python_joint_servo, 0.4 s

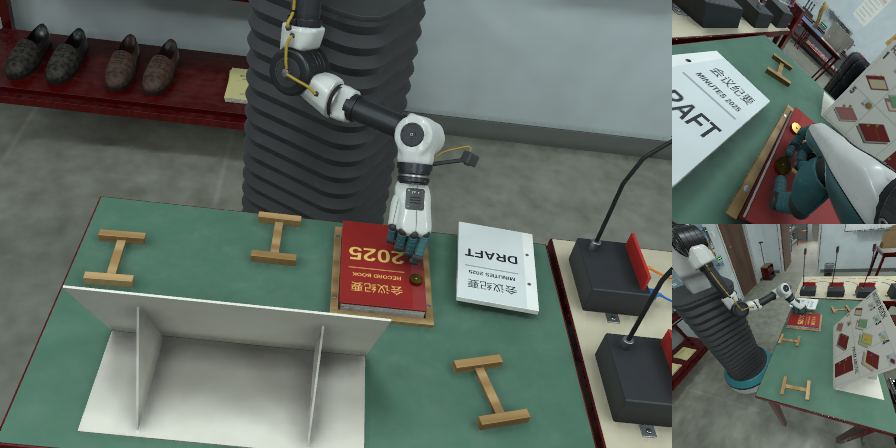R joints 2 16 89 -16 -73 62, 423 -419 24, -1 0 -100, 53 -85 0, 16, tips 17 25 107, 17 69 108, 6 44 72, -10 40 65, -22 39 58. Torso joints 430. Base. Camera 765 -1425 991, -34 67 -66, 84 53 11
arm.servo_j([0.042, 0.288, 1.554, -0.277, -1.268, 1.088])
arm.gripper.move(0.016)
arm.move_thumb(0.017, 0.025, 0.107)
arm.move_index(0.017, 0.069, 0.108)
arm.move_middle(0.006, 0.044, 0.072)
arm.move_ring(-0.010, 0.040, 0.065)
arm.move_little(-0.022, 0.039, 0.058)
torso.move(0.430)
base.move(0.000, 0.000, 0.000)

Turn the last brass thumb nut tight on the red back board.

arm.servo_j([-0.093, 0.554, 1.663, 0.399, -0.925, 0.262])
arm.gripper.move(0.017)
arm.move_ring(-0.010, 0.040, 0.064)
arm.move_little(-0.021, 0.039, 0.059)
